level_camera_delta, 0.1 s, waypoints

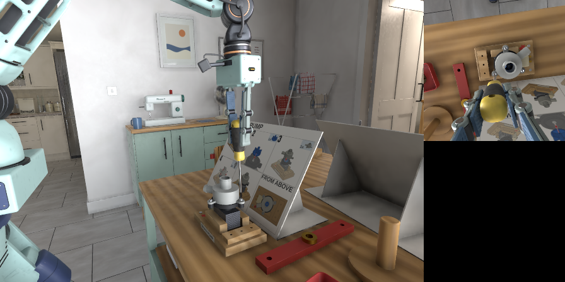R 61 104 566, 0 100 0, -55 0 83, 31. Base. Camera 374, -1 20 98, 100 4 0

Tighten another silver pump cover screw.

R502499499500440500491 B500500500
